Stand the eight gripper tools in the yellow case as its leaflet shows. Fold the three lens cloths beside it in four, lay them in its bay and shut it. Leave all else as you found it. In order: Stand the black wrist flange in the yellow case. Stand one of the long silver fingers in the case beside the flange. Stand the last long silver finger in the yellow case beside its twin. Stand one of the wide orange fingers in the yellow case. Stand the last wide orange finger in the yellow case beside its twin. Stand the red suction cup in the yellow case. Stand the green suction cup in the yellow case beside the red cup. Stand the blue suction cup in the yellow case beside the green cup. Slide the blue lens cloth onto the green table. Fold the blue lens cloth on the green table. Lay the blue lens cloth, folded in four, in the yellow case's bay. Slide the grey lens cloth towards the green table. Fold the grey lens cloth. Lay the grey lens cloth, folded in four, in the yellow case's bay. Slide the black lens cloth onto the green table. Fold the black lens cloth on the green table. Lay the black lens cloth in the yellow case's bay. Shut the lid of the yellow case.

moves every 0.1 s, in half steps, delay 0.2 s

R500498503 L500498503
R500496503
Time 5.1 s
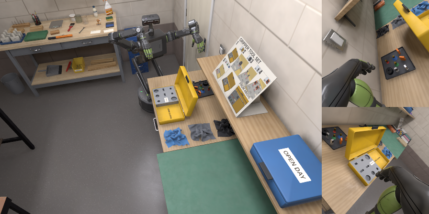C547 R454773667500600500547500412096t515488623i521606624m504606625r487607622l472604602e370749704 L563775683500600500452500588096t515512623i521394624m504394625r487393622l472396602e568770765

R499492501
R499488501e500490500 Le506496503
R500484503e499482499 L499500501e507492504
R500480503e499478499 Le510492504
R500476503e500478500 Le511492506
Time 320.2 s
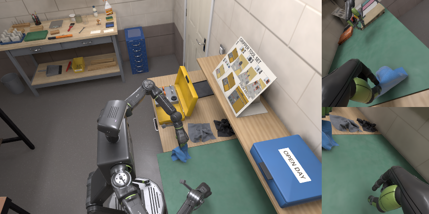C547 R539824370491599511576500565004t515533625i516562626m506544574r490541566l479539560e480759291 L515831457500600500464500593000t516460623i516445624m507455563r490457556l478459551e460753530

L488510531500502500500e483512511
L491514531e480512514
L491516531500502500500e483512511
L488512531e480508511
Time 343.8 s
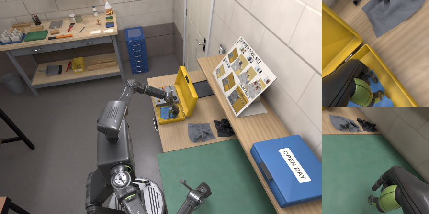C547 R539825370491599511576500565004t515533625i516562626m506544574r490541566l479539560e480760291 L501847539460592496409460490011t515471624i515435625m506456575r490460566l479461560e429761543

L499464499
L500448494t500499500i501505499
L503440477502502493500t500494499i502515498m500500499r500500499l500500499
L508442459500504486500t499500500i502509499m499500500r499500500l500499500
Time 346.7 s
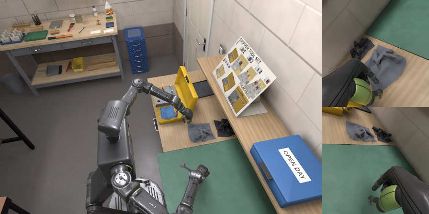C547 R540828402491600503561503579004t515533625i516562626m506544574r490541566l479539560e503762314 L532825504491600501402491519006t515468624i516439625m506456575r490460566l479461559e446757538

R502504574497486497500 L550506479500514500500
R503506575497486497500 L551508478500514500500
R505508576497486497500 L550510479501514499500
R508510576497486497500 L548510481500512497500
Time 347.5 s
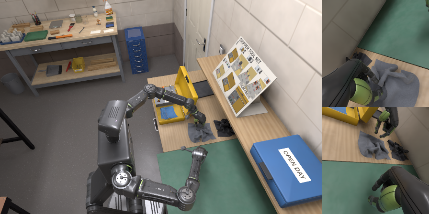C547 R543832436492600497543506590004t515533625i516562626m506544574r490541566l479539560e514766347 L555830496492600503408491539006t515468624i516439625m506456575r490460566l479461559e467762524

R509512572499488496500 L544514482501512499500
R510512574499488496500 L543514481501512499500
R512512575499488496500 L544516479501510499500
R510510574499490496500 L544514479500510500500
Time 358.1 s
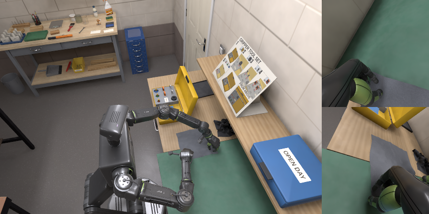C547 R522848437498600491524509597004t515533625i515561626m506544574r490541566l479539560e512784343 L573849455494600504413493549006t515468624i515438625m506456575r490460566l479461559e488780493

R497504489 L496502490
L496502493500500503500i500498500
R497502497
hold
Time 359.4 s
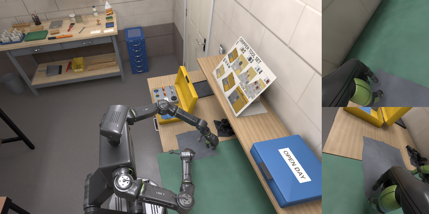C547 R525842434494600493537509592009t515530625i515563626m506544574r490541566l479539560e512781340 L568842459493600500408493538011t515472625i515435625m506456575r490460566l479461559e484774504

R523488497507532504500t500496500 L466484545493474501500
R523490500507530504500t500495500i500504500 L464488543493474501500t501504500i500496500
R523492503504530504500i500504500 L464490543492474500500t500503500
R521496505504532504500t500496500i500504500 L464494543492474500500t500504500i499496500
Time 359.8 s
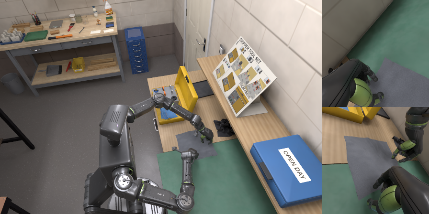C547 R531840435490599500558506581016t515525625i515568626m506544574r490541566l479539560e511782339 L561839468493599493402495519017t515476625i515431625m506456575r490460566l479461559e476769515

R524498507506532503500i500503500 L466498542494478500500i500497500
R530502510507530502500t500496500i500504500 L467500538494482500500t500504500i500497500e469492531
R532504516507530502500 L466506536494484500500i500498500e466496531
R531508520506532500500t501496500i500503500 L466508536494486500500t500503500i500497500
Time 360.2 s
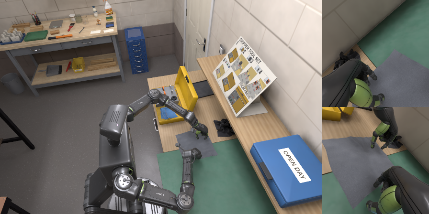C547 R536840437488599507575504566023t514521625i515573626m506544574r490541566l479539560e511784341 L554839478495599486400496503023t515480624i515426625m506456575r490460566l479461559e468768524

R529510522504532501500 L464512535494486500500
R529506522506532500500t500497500i500503500 L466510536496484499500t500503500i500497500
R529508519506532500500e501508535 L466512536496484499500
R528510520506530500500t500498500i500503500 L466510534496486499500t501503500i500497500
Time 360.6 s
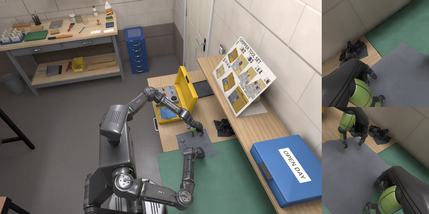C547 R544842442489598514589503546028t515517625i515577626m506544574r490541566l479539560e511788348 L547841486498598482400496491028t515483624i515423626m506456575r490460566l479461559e460769530

R527508519504526501500t500498500 L470510529496486499500i500498500
R521508516504524501500 L474510525496488499500t500502500
R515502510503518500500 L481506518496492499500
R510502504501512499500 L487502510497496500500
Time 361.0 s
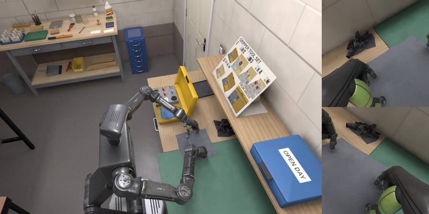C547 R550844447491598520596503527032t515515625i515579626m506544574r490541566l479539560e511790355 L540844493501598478402497481032t515486624i515421625m506456575r490460566l479461559e452771535

L491500503
L496498499
hold
hold
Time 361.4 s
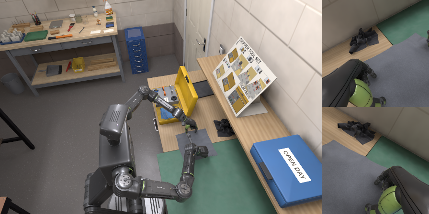C547 R551845448493598521598503522032t515514625i515579626m506544574r490541566l479539560e511790357 L539845494502597477402497479033t515486625i515421625m506456575r490460566l479461559e450771536

hold
hold
R500498500
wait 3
R499500499 L499500499
R499502499 L499502499
R499506499 L499506499
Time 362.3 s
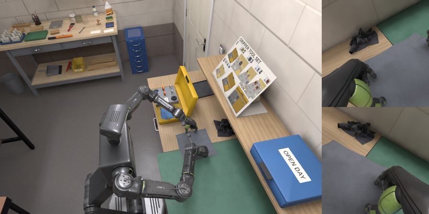C547 R551845448493598521598503522032t515514625i515579626m506544574r490541566l479539560e511791358 L539845494502597477402497479033t515486625i515421625m506456575r490460566l479461559e450771536

R499508499 L499508499
R497510497 L500510497
R497512497 L500512497
R500512497 L499512499
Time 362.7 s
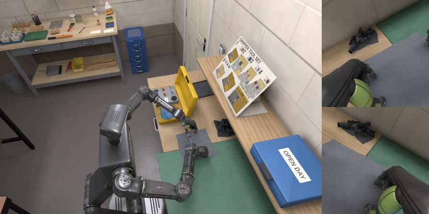C547 R551847448493598521598503522032t515514625i515579626m506544574r490541566l479539560e511792358 L539847495502597477402497479033t515486625i515421625m506456575r490460566l479461559e450772535

R499508499 L499510499
R499506499501500499500 L499506499501498499500
hold
R497506497i500501500 L499502499i500499500
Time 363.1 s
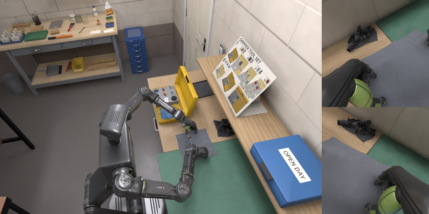C547 R552849448493598521598502522032t515514625i515579625m506544574r490541566l479539560e510793358 L539849494502597477402497479033t515486625i515421625m506456575r490460566l479461559e451774535

hold
L499502499
Li500498500
Rt500501500i500499500 Lt500499500i499500500
R500506497t500506500i500495500m500500499r500500499l500500499 L499502499t500493500i500506500m500500499r500500499
R501506499499500504500t501511499i501490499m500500497r500500497l500500497 L501504499t501488499i501512499m500500497r500500497l500500498
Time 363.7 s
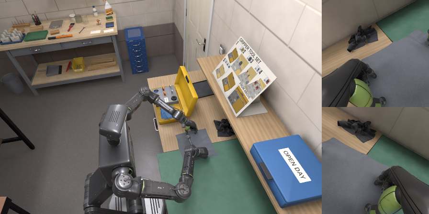C547 R552849448494597522598501522032t515514625i515579625m506544574r490541566l479539560e510793358 L539849494503597478402498478032t515486625i515421625m506456575r490460566l479461559e451774535

R501506499t501514497i501486498m500500497l501500497 L503504500t501485498i502515498
R500506497t501514497i501485498m500500497r500500497 L500504500500500503500t501486497i502515497m500500497r500500497l501500497
R500504497m500500497r500500497l501501497 L500502500t500491498i500509498m500500497r500500497
R501502499t500504500i500496500m500500497 L501500499t499496500i499502500l500500498
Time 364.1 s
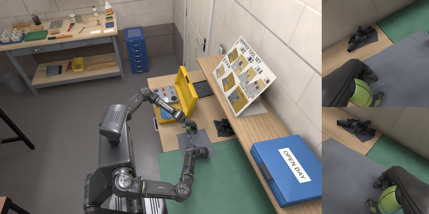C547 R553849448493597521598502522010t516529622i516565623m506544571r490540563l479539557e510793359 L540850495502597477402497478010t517472623i517436623m506456571r490460563l479461557e452774535

Rt499500501i499500501m500500497r500500497l500500498 L503498497t499502501i499497501m500500499r500499500l500499500
R500502500t499498501i499502501l500500498 L504498499t499506502i499494502m500500502r500500502l500500502
R503502500t499497501i499504501m500500501r499500500l501500500 Lt499507502i499492502m500499503
Rt499495502i499506502m500500505r500500502l500500503 L503500500t499503501i499495502m500500504r500500503l500501503
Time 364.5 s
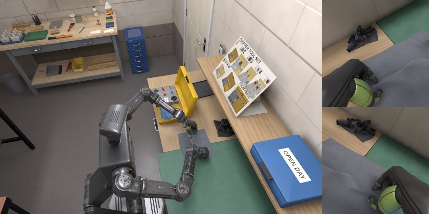C547 R553849448493597521598503522005t516532623i516560623m506544567r490540560l479540554e510793359 L541850495502597477402497478008t516470623i516437624m506456570r490460563l479460556e452774534

R501502499500500503500t500495501i499507502r500500506 L503502500499500501500t499503501r500500502l500500502
R504504499t500498501m500500505l500499505 L503502500t499500500i499497501r500500502
R504504499t500505499i500500501m500500502l500500503 L503502500t500493499i500502500r500499500
R504504499t500510498i500496499m500500498r500501498l500500499 L503502500501500501500t501487497i501507498m500500497r500500498l500499498
